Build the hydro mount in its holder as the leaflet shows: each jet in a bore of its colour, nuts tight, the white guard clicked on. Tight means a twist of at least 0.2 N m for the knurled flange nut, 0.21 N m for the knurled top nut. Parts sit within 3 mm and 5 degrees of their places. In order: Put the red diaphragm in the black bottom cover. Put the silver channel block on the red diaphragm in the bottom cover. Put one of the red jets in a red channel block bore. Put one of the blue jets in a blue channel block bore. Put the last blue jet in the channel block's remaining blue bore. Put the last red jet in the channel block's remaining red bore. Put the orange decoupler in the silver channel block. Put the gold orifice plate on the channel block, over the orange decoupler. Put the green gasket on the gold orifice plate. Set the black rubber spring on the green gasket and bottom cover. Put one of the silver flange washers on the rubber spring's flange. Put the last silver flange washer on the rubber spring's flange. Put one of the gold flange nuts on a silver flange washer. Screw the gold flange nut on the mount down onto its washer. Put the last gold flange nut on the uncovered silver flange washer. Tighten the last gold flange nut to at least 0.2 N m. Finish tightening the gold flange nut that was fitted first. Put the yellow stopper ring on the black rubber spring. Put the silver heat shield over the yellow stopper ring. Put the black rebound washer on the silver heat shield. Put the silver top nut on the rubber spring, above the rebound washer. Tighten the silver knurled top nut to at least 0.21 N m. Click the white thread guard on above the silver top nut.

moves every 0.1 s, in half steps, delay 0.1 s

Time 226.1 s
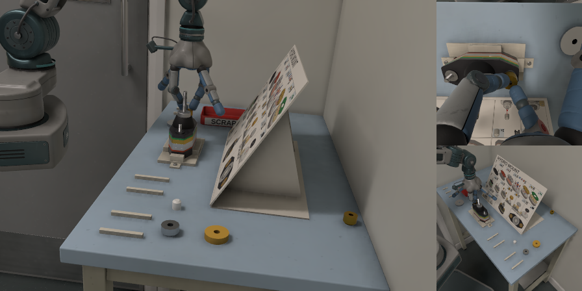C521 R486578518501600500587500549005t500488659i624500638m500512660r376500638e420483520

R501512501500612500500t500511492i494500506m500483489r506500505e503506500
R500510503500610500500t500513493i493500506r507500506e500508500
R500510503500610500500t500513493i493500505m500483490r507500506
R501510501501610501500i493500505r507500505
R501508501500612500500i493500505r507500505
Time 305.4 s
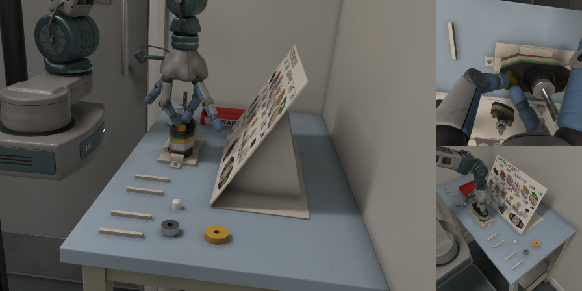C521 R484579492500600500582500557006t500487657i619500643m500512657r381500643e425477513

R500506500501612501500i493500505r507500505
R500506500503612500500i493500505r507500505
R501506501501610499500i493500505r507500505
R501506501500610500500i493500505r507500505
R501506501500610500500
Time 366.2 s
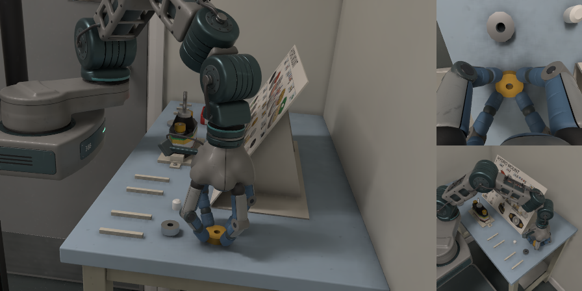C521 R507600411500600500583500555034t500474657i527500658m500527657r474500657e469501462

R500498500r510500496
R499486501
R496470504
R491452511500498500500
R486440522
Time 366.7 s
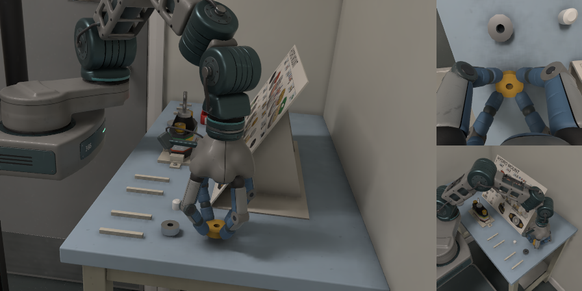C521 R506594413500600500583500556034t500474657i526500658m500527657r474500657e467498464

R480432542500498500500
R472432563
R468438579t500509496i485500493m499486494r512500495
R467448589501498501500t500510496i483500492m499484493r513500494
R468454596i482500492m499483493r514500494
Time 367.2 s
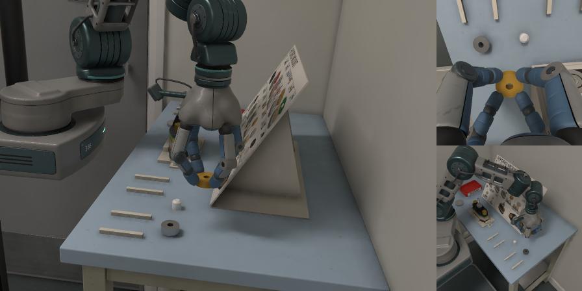C521 R499578429501600500582500557033t500474657i526500657m500526657r474500657e456486481

R472458600501498501500m499483493
R475464603m499484493
R479468604501498501500m499484493
R483470606501498501500
R486472606501498501500
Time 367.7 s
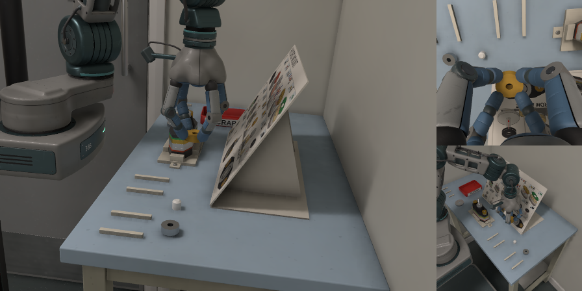C521 R493569456501600499581500558033t500474657i526500657m500526657r474500657e441479500

R488476607501498501500
R489478609m499484493
R492478609501498501500m499484493
R495476606m499484493
R496478602m498484493
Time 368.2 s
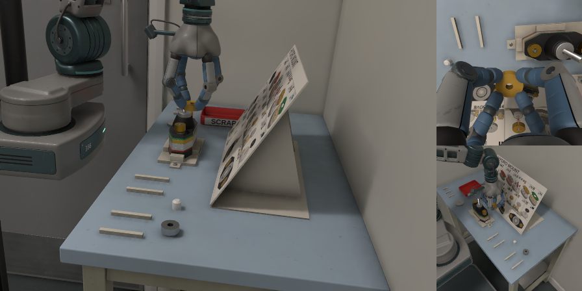C521 R490562484500600499581500559033t500474657i526500657m500526657r474500657e427476512

R496480593m498484493
R498482575m498484493
R499486554m498484493
R500492528m498483493
Rt500508497i485500494m498486494r511500496
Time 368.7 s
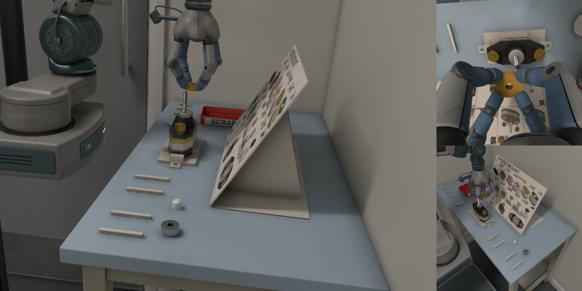C521 R489558502500600499581500559033t500474657i526500657m500526657r474500657e421476515

R500500500501498499500t500507498i487500495m498488496r509500497
Rm498488496
Rm498488495
R494502503m498488495
R484504510m498488495
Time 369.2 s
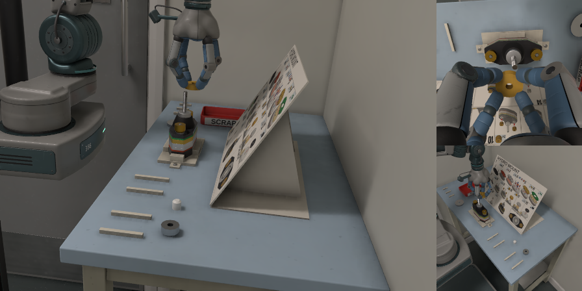C521 R489558502500600500580500560033t500474657i526500658m500526658r474500657e420476515

R477506514m498488495
R477512514m498488495
R486518508m498488495
R494522503m498488495
R499524501m498488495
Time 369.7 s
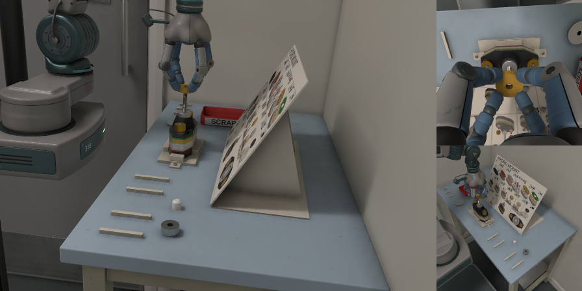C521 R485562505501600500580500560033t500474657i526500658m500526658r474500657e416476516

R500526500m498488495
R500526500m498487495
R500526500m498487495
R500526500m497487495
R500524500m497487495
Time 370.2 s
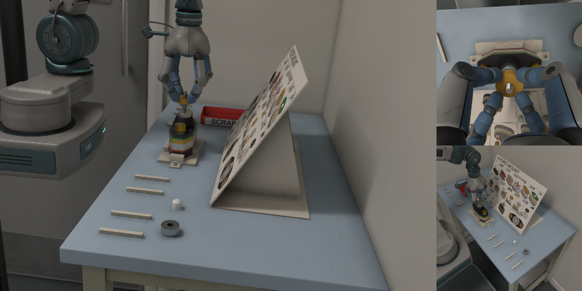C521 R485568505500600500580500560033t500474658i526500658m500526658r474500657e418476516

R500524500m497487495
R499524499m497487495
R499520499i487500495m497487495
R500510500m497487494
Rm497487494
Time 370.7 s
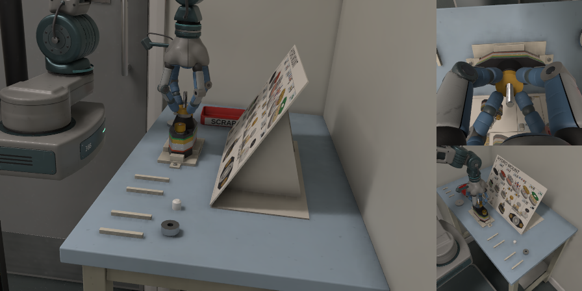C521 R485574505501600500580500560033t500474658i526500658m500526657r474500657e421476515

Rt500508497i486500494m497486494r511500496
Rt500510496i484500493m497484493r512500495
Rt500508497i487500495m498488495r510500496
Rt500502499i496500499m499496499r503500499
R500500500t500499500i501500500m500501500r499500500
Rt500497500i503500500m500503500r497500500
Rt500495500i505500500m500505500r495500500
Rt500493500i508500500m500507500r492500500
Ri505500500r495500500
Rt500498500m500503500
hold
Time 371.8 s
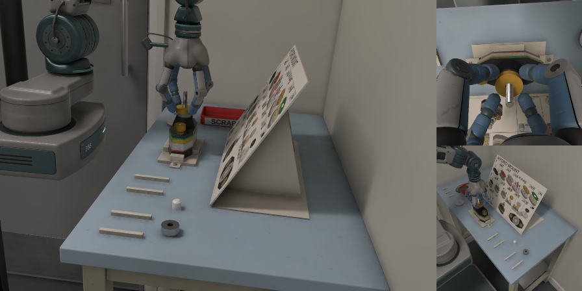C521 R485574505501600500580500560049t500466658i534500658m500534658r466500657e421476515

hold
R500480500
R500460503t500499500i501500500m500501500r499500500
R498442513
R497436523
R492452547500502503500
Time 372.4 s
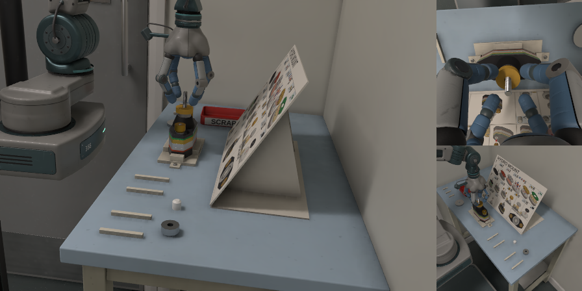C521 R484565507501600500580499560050t500465658i535500658m500535658r465500658e416476516

R488480568
R486516580500502500500
R486546583500502500500
R488562582e513508513
R488568579503502500500e520512517
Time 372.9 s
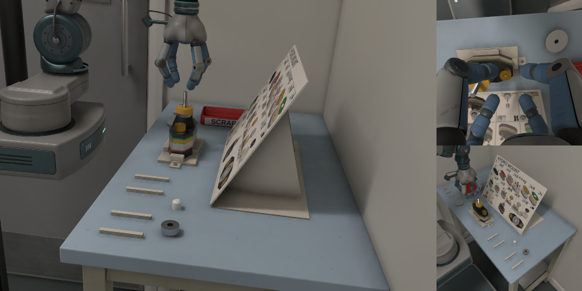C521 R481567525500600499581501558051t500465658i535500658m500535658r465500658e415476518

R485570579501504499500
R486570578
R488568576501502499500
R488562571
R489550558
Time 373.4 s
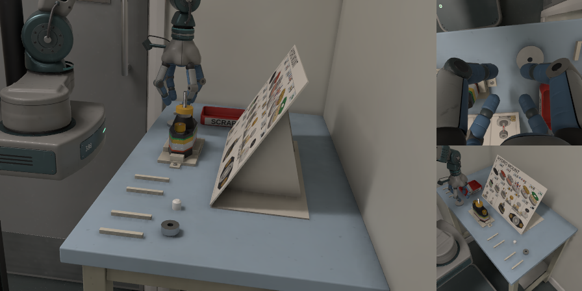C521 R478585545500600499583501556051t500465658i535500658m500535658r465500658e422480525

R494538542501502499500
R497520523
hold
R500500500
hold
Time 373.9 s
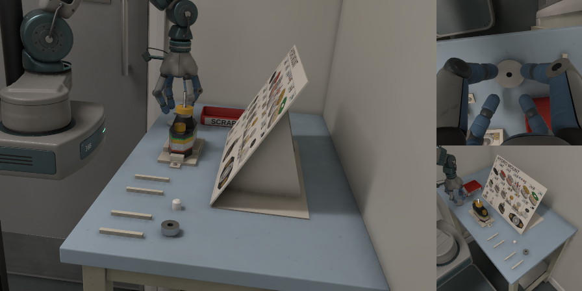C521 R476591553500600500583500556051t500465658i535500658m500535658r465500658e425482529

hold
R501520499
R501538499
R501542499
R501536499
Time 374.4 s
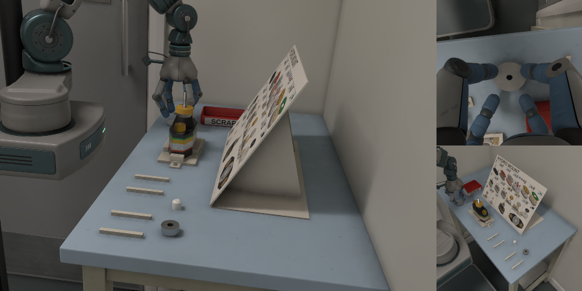C521 R477596553500600500583500556051t500465658i535500658m500535658r465500658e428484530

R499522499
hold
hold
Rt500505500i493500500m500494500r505500500
hold
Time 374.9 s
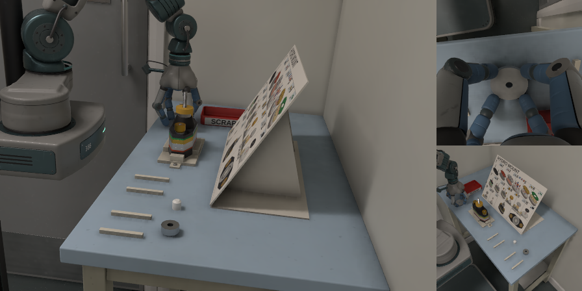C521 R477600553500600500583500556050t500466658i534500658m500534658r466500658e430484531

Rt500501500i498500499m500499500r502500500
Rt500505498i490500496m500491497r508500497
Rm500491496
Rt500505498i492500497
Rt500505499i493500498m500493498r506500498
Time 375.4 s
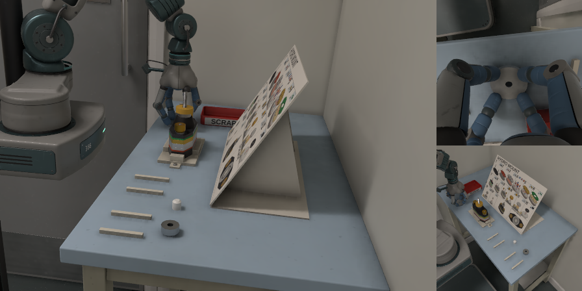C521 R477600553500600500583500556039t500470657i528500656m500528656r471500656e430484531

Rr505500499
Rt500503499i493500498m500494498r506500498
Rt500503498i492500497m500493497r507500497
Rt500504498i491500497m500492497r508500497
Rt500505498i490500496m500490496r510500496
R500502500t500506498i489500496m500489496r511500496
Rt500507498i488500495m500488495r512500495
Ri486500495m500487495r513500495
R501500499t500508497i485500494m500486494r515500494
Rt500509496i484500493m500484493r516500493
Rt500509496i484500492m500485493r516500493
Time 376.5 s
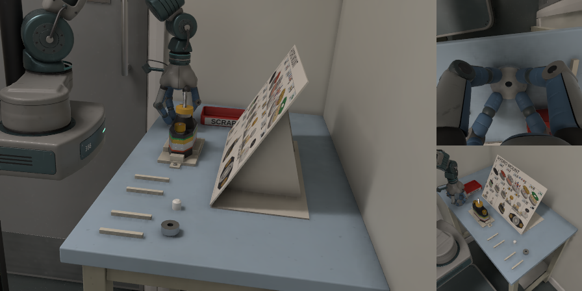C521 R477600553500600500583500556033t500473656i525500656m500526656r473500656e430484531

R499500499i483500492m500484493r517500493
Rt500510496i482500492m500482492r518500492
Rt500511495i481500490m500481491r519500491
Rt500512495i480500490m500480490r520500490
R500494500t500513494i478500489m500479489r522500489
R501486499
R501476496
R503468492
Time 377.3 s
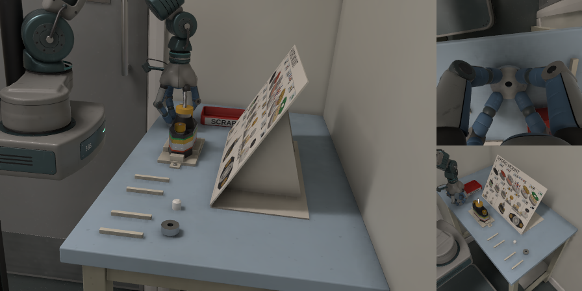C521 R477598553500600500583500556034t500473656i525500656m500526656r473500656e428483530

R506464483
R510460473501498501500
R513458462
R516454454500498500500
R519450445
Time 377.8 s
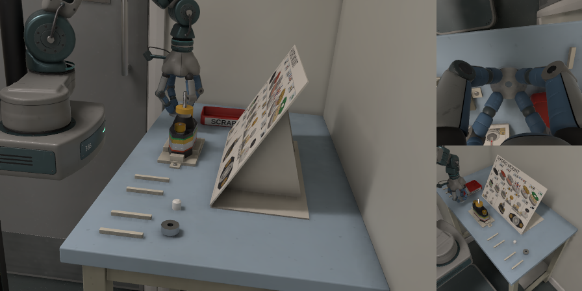C521 R479587546500600501583500556034t500473656i525500656m500526656r473500656e424479524

R520444441499498501500
R522438434499498501500
R525434428500498500500
R525432425500498500500
R528432425
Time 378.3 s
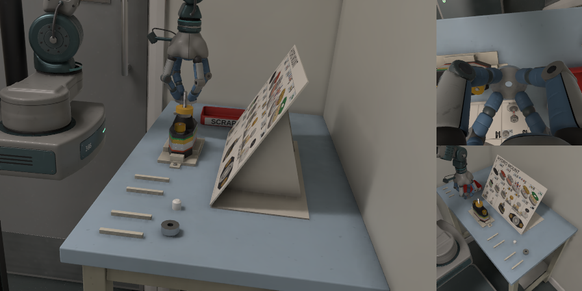C521 R485571529500600501581499558034t500473656i525500656m500526656r473500656e419476518

R526436427499498501500
R525444428
R522462437499498501500
R519480451
R510492473500498500500
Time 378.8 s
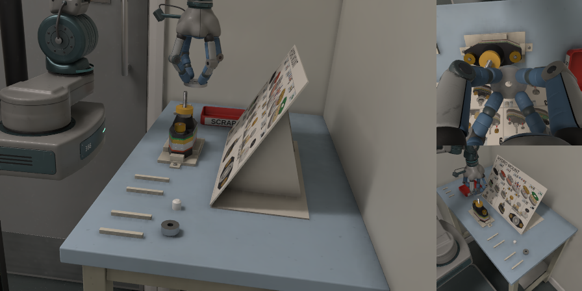C521 R491558511500600500580500560034t500473656i525500656m500526656r473500656e421476516

R502498490
R499500499
hold
hold
hold
R485502493
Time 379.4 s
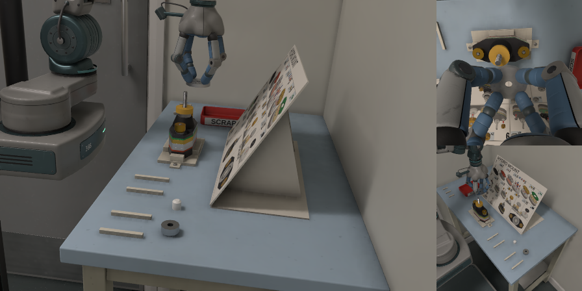C521 R492557509500600501580500560034t500473656i525500656m500526656r473500656e422476516

R470506484
R465512481
R469518486
R483522491497500500500
R494522497
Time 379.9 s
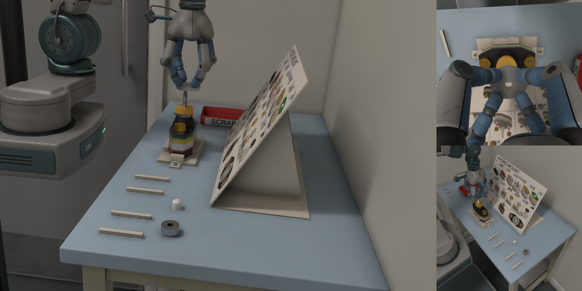C521 R485560506500600501580499560034t500473656i525500656m500526656r473500656e417476516

R500524500
R500524500
R500522500
R500522500
R500524500
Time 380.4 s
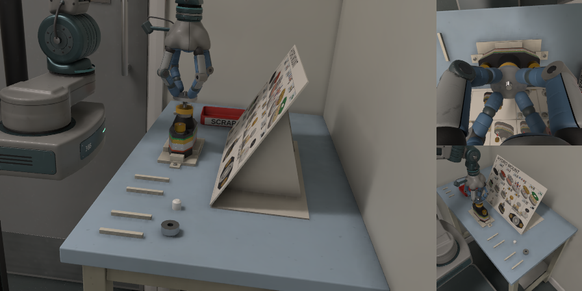C521 R485566505500600499580500560034t500473656i525500656m500526656r473500656e418476516

R500524500
R500522500
R500518500
R499512499
hold
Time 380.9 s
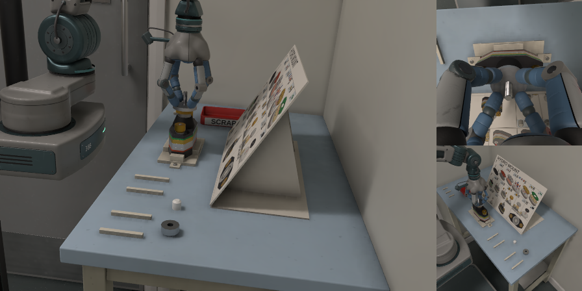C521 R485572505500600499580500560034t500473656i525500656m500526656r473500656e420476516

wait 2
Rm500478489
R500500500t500508496i485500492m500485493r515500493
Rt500499500i499500499m500499499r502500499
Rt500492501i509500501m500508501r493500501
Rt500491502i511500502m500510502r491500502
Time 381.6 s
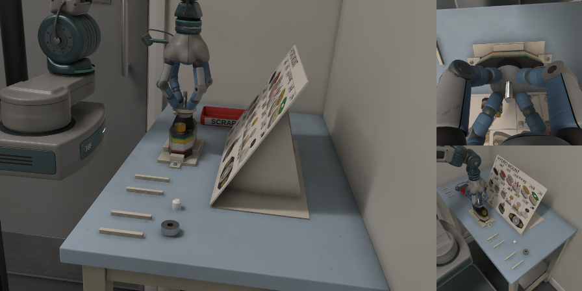C521 R485572505500600500580500560034t500473655i526500656m500526656r473500656e420476516

Rm500510502r491500502
Ri505500501m500505501r495500501
Rr499500500
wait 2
R500484500
R503466503
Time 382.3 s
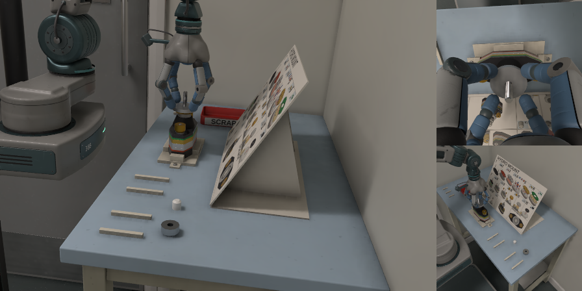C521 R485572505500600499580500560052t500464657i536500658m500536657r465500657e420476516

R507450513
R511444528501502501500i499500500
R521452555t500505499i492500498m500492498r507500498
R530470580t500505500i495500500m500495500r505500500
R540496595500502500500t500503499i495500499m500495499r505500499
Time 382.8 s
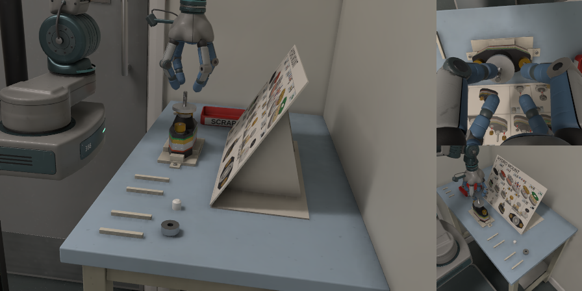C521 R488560514500600500581500559047t500467657i532500657m500533657r467500657e419476517

R543516601t500508497i488500496m500488496r512500496
R547528600t500501500i499500500m500499500r501500500
R553530597t500504499i493500498m500493498r506500498
R560530593501502499500t500500502i501500502m500501502r499500502
R567530588t500502501i499500502m500500502r500500502
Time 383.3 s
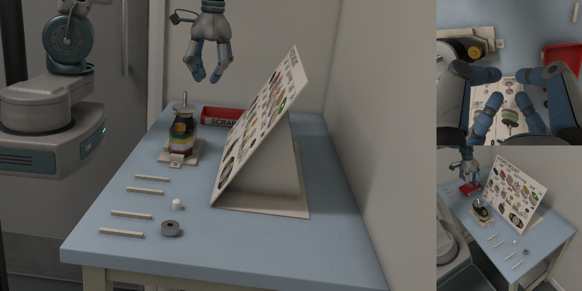C521 R500564539499600499581501558033t500472656i525500655m500525655r475500655e436479523

R576534580i500500502m500500502r500500502
R584536572504502499500i501500501m500501501r499500501e587548538
R591540559t500505498i493500497m500493497r507500497
R593544549501502499500t500502500i499500500m500499500r501500500
R597552536t500505499i491500497m500491497r508500497
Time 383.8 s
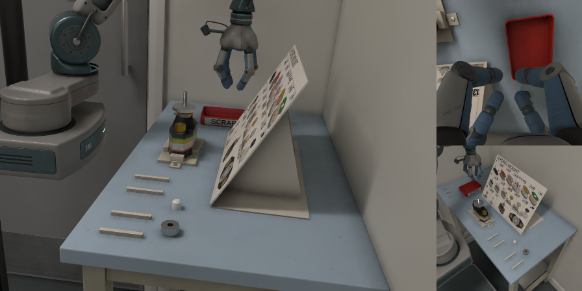C521 R520573558499600499582501557028t500476656i522500656m500523656r477500656e459492533

R597558525t500509496i483500493m500484493r516500493
R590562509503502497500t500501500i498500500m500498500r502500500
R581564497t500496502i508500503m500507503r493500503
R562556489m500511505r489500505
R543544486
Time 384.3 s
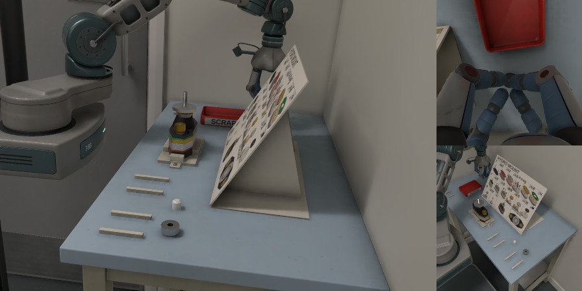C521 R543588563499600499583501555023t500478656i519500656m500519656r480500655e480508535

R523524489
hold
hold
hold
R500518503
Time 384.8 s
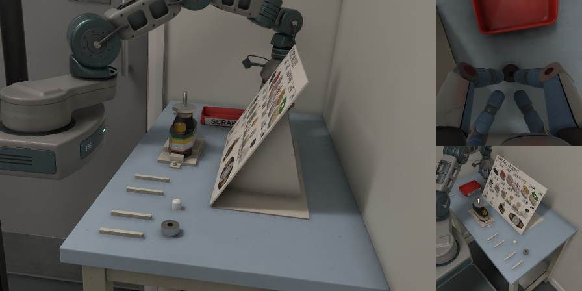C521 R547592561500600500583500556028t500476657i524500657m500523657r476500657e483510534

R499538504
R499544504
R499536501
R500520500
hold
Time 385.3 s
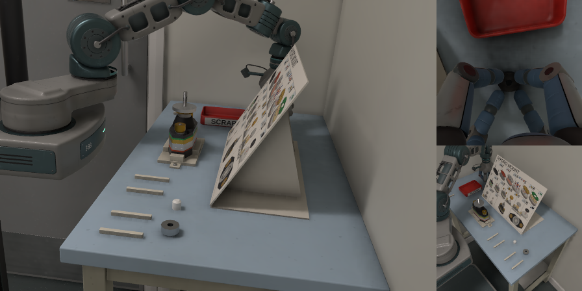C521 R547600562500600500583500556028t500476657i524500657m500524657r476500657e484513535

hold
Rt500504500i496500500m500496500r504500500
hold
Rt500499500i499500500m500498500r504500500
Rt500504498i493500497m500493497r507500497
Rm500493496
hold
Rt500504499i494500498m500495498r506500498
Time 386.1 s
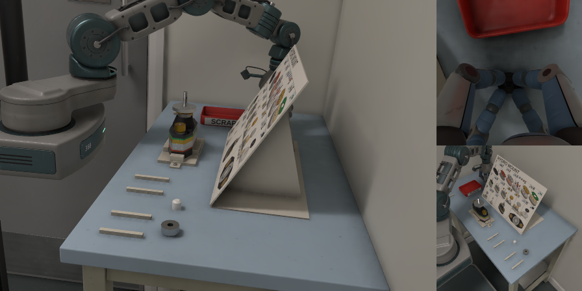C521 R547600562500600500583500555019t500480656i519500656m500517655r481500656e484513535

Rt500503499i495500498m500495498r505500498
Rt500504498i494500497m500494497r506500497
Ri493500497m500493497r507500497
Rt500504498i491500496m500492496r508500496
Rt500505497i490500495m500490495r509500495
R499500499t500506498i489500495m500489495r511500495
R499490499500498500500t500507497i488500494m500488494r512500494
R499478499i487500493m500487493r513500493e493498501
R497466500t500508496i486500493m500486493r514500493
R493458501t500505498i490500495m500490495r509500495
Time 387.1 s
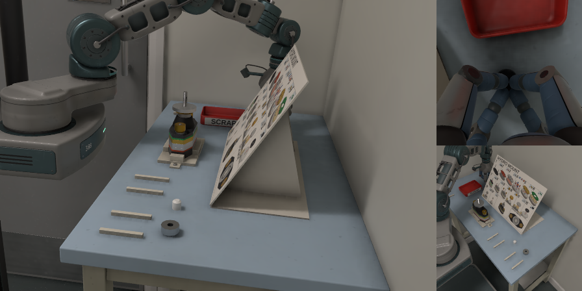C521 R547598562500600500583500556005t500487653i511500652m500511652r489500652e482512535

R487450504t500505498i490500495m500489495r510500495
R476444504t500496504i505500505m500505505r495500505
R463440505500498500500i505500505m500504505
R448440504t500498504i503500504m500503504r497500504
R432444499499498501500t500502502i499500502m500498502r501500502
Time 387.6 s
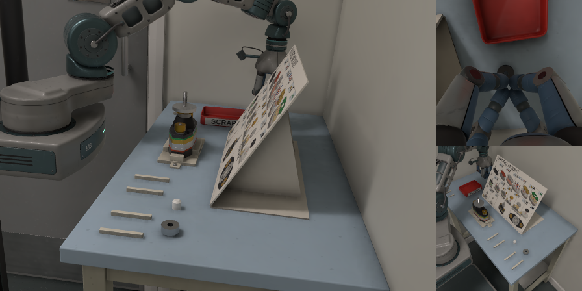C521 R540584563501600501582499557011t500484656i514500656m500514657r486500656e474502534

R415448491t500504501i496500501m500496501r503500501
R407452479499498501500t500506500i495500500m500495500r505500500
R404454465t500506500i494500500m500494500r505500500
R409456450t500507499i494500499m500494499r506500499
R416458434499498501500t500504498i496500498m500495498r504500498
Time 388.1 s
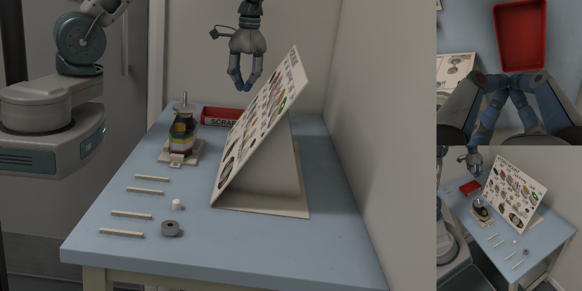C521 R518571558501600500581499558003t500489659i512500659m500511659r488500659e450486529

R424460423t500510494i486500492m500485492r514500493e416462465
R434464413500498503500t500516491i477500487m500477486r522500487e423472467
R442468409t500519490i474500484m500473483r526500484
R449472402499498501500t500518490
R454478396
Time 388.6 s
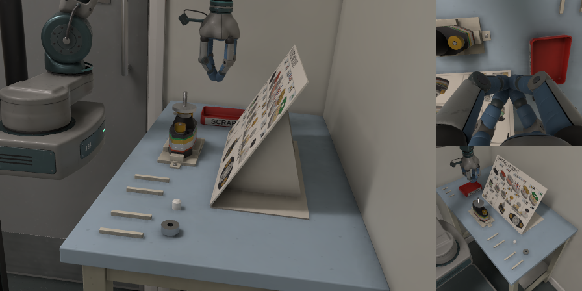C521 R500561536501600501581498559000t500491658i510500658m500509659r490500658e429478520

R462484395
R467488398497500503500
R474494411
R482500431
R491502456
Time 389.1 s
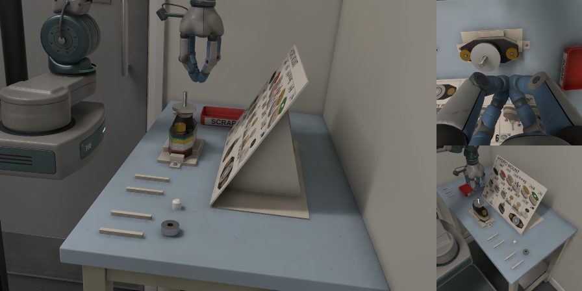C521 R491558512501600501580499560000t500491658i510500658m500509659r490500658e420475516

R497502480
hold
hold
hold
hold
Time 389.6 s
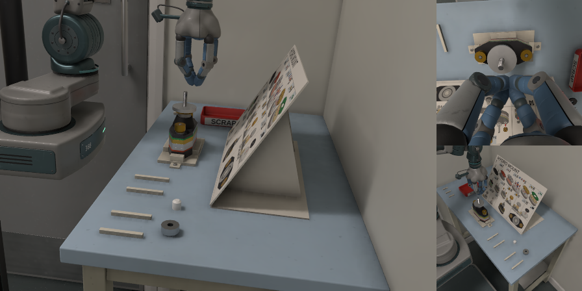C521 R490558508500600500580500560000t500491658i510500658m500509659r490500658e420475516

R515496513
R532492530t500517490m500475484r524500485
R553488549t500509493i484500489m500484489r516500490
R567486563500502500500t500496497i501500496m500501496r499500496
R577484573t500486499i513500499m500513499r488500499
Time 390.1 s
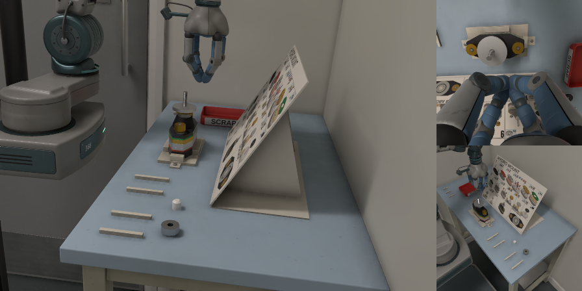C521 R498556515500600499580501560000t500490658i510500658m500510658r490500658e429476516

R581484577501502499500t500486501i513500500m500514500r487500500
R584482577
R584482577501502499500
R584482577501502499500t500499500m500502500
R583482576501502499500e586542528
